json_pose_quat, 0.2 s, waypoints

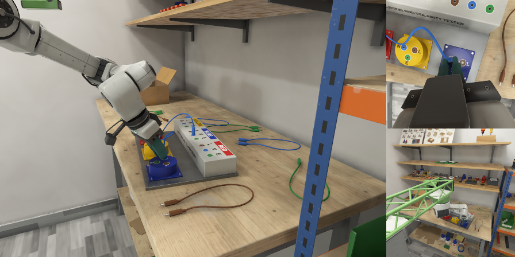R 709 -51 69, 45 20 -87, 40 -92 0, 12. Base. Camera 610 -745 387, 26 91 -33, 96 -28 -1
{"arm": {"position": [0.709, -0.051, 0.069], "rotation": [0.051, -0.947, -0.199, -0.248], "gripper": 0.012}, "base": [0.000, 0.000, 0.000]}

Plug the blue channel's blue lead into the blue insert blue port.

{"arm": {"position": [0.709, -0.051, 0.070], "rotation": [0.050, -0.947, -0.197, -0.248], "gripper": 0.019}, "base": [0.000, 0.000, 0.001]}
